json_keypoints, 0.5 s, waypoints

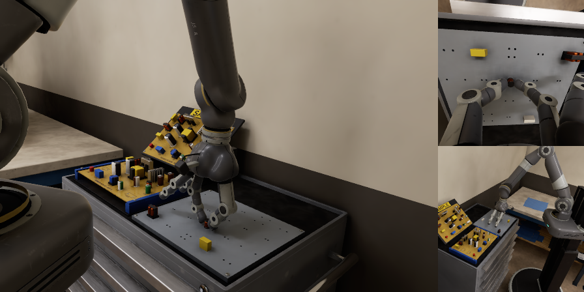R 493 -135 28, 3 6 -100, 49 87 7, 12, tips 0 -19 176, 30 124 158, 0 16 179, -30 125 157. Base. Camera -177 -329 378, 93 25 -26, 27 -96 5
{"arm": {"points": [488.9, -141.7, 147.5, 485.0, -148.5, 26.7, 500.6, -120.6, 28.9], "thumb": [0.0, -19.1, 175.7], "index": [30.3, 123.6, 158.1], "middle": [0.0, 16.3, 178.7], "ring": [-30.3, 124.6, 156.8]}, "base": [0.0, 0.0, 0.000]}

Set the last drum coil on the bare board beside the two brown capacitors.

{"arm": {"points": [489.4, -141.2, 155.9, 488.5, -142.7, 35.4, 498.1, -125.3, 36.8], "thumb": [0.0, -11.9, 172.8], "index": [30.3, 112.2, 167.6], "middle": [0.0, 2.8, 172.8], "ring": [-30.3, 113.8, 165.3]}}
